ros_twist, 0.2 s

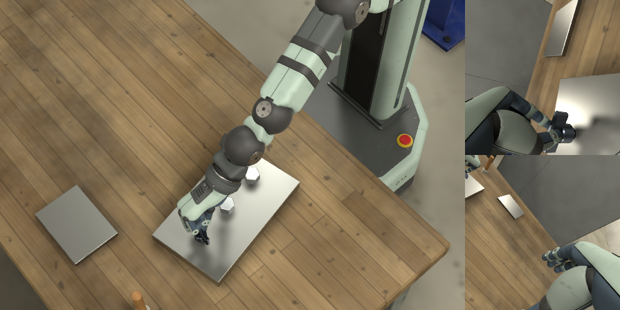R 455 -92 303, 0 0 -100, 100 0 0, 81, tips 13 -10 103, 18 89 104, 3 90 105, -11 90 102. L 733 287 63, 17 25 -95, -95 31 -9, 0, tips 16 -29 104, 14 -45 106, 6 -38 52, -9 -37 46. Camera 1050 820 1353, -31 -41 -86, -76 65 -3

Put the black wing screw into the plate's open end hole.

right_twist: {linear: {x: 0.000, y: 0.000, z: 0.000}, angular: {x: 0.00, y: 0.00, z: 0.00}}
right_gripper: {position: 0.081}
right_thumb: {thumb_x: 0.000, thumb_y: 0.000, thumb_z: 0.000}
right_index: {index_x: 0.000, index_y: 0.000, index_z: 0.000}
right_middle: {middle_x: 0.000, middle_y: 0.000, middle_z: 0.000}
right_ring: {ring_x: 0.000, ring_y: 0.000, ring_z: 0.000}
left_twist: {linear: {x: -0.006, y: -0.006, z: 0.001}, angular: {x: 0.44, y: -0.21, z: -1.52}}
left_gripper: {position: 0.000}
left_thumb: {thumb_x: 0.000, thumb_y: 0.000, thumb_z: 0.000}
left_index: {index_x: 0.000, index_y: 0.000, index_z: 0.000}
left_middle: {middle_x: 0.000, middle_y: 0.000, middle_z: 0.000}
left_ring: {ring_x: 0.000, ring_y: 0.000, ring_z: 0.000}
